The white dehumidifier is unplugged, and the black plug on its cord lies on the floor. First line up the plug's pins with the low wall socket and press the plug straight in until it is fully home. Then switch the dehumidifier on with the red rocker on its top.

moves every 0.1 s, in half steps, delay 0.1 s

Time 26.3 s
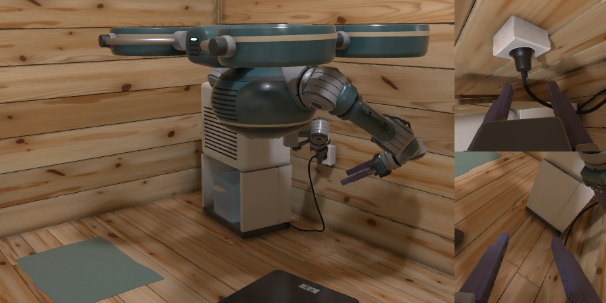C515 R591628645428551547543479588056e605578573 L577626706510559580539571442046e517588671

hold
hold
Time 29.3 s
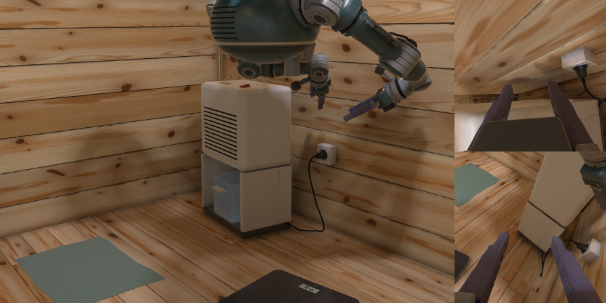C515 R591575645428551547543479588056e605525572 L577573706510560579540571442046e517535672

R498488500
hold
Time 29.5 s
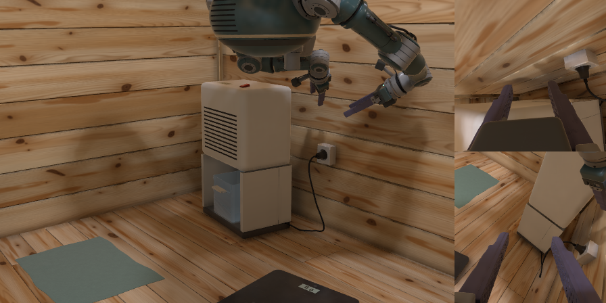C515 R591573645428551547543479588056e605523573 L577571706510560579540571442046e517533672

hold
hold
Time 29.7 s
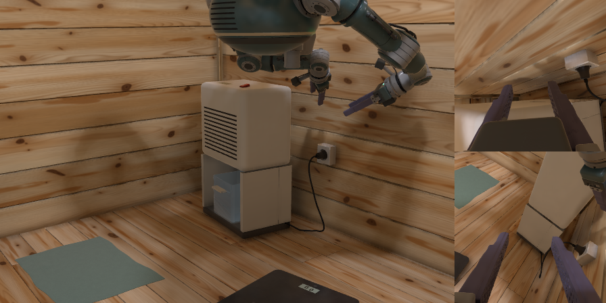C515 R591573644428551547543479588056e605523573 L577572706510560579540571442046e517533672

hold
L487488506494500497460
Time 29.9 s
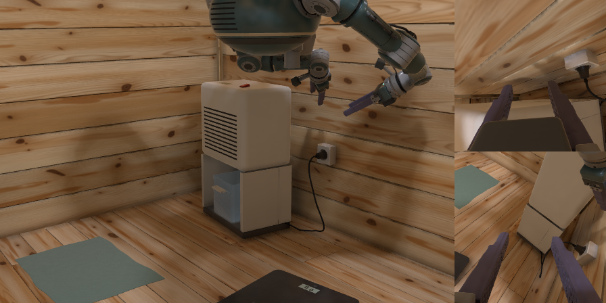C515 R591573644428551547543479588056e605523573 L577571706510560579540571442046e517533672

L476480510487500494500
L478470511472500487500
